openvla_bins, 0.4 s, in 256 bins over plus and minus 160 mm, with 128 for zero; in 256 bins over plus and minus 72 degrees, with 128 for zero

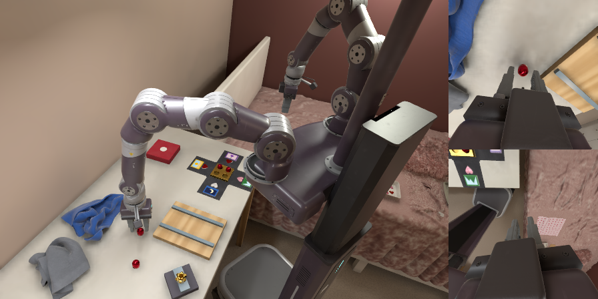R 268 -181 1263, -9 77 63, 17 -61 77, 20. L -297 271 1011, -8 77 63, 99 -2 15, 38. Base. Camera 1676, 9 -77 -63

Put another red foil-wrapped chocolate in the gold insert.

128 128 128 128 128 128 53 127 135 134 128 128 128 88 128 128 128
